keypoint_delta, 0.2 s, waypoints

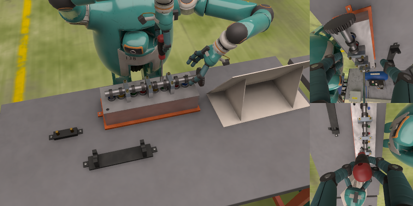R 25 627 760, 1 100 1, -23 -1 97, 19, tips 0 -19 144, 12 22 146, -12 13 144. L 139 772 770, -57 82 4, -6 0 -100, 90, tips 0 54 146, 12 -53 147, -12 -53 147. Base. Camera 991, -1 78 62, 100 1 0

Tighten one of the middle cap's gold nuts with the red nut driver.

R478499496503500520492500482t500520491i500475489m500493497 L500500500500499495501499504t500500500i500500501m500500501 B500500500
